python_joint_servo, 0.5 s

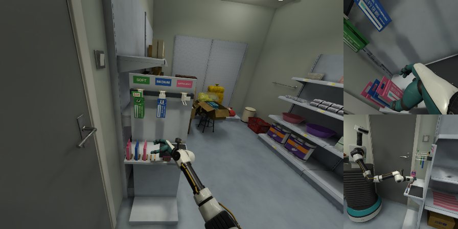R joints 35 30 80 62 -36 46, 703 -353 91, 58 76 -29, 80 -60 0, 76, tips 15 1 125, 24 92 126, 6 92 126, -10 41 66, -22 39 59. Torso joints 206. Base. Head -35 16. Camera 158 -58 602, 73 -54 -41, -56 -82 10
arm.servo_j([0.604, 0.525, 1.402, 1.089, -0.622, 0.801])
arm.gripper.move(0.076)
arm.move_thumb(0.015, 0.001, 0.125)
arm.move_index(0.024, 0.092, 0.126)
arm.move_middle(0.006, 0.092, 0.126)
arm.move_ring(-0.010, 0.041, 0.066)
arm.move_little(-0.022, 0.039, 0.059)
torso.move(0.206)
base.move(0.000, 0.000, 0.000)
head.move(-0.603, 0.279)

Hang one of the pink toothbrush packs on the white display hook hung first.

arm.servo_j([0.659, 0.548, 1.287, 1.315, -0.692, 0.560])
arm.gripper.move(0.075)
arm.move_middle(0.006, 0.091, 0.126)
head.move(-0.601, 0.279)
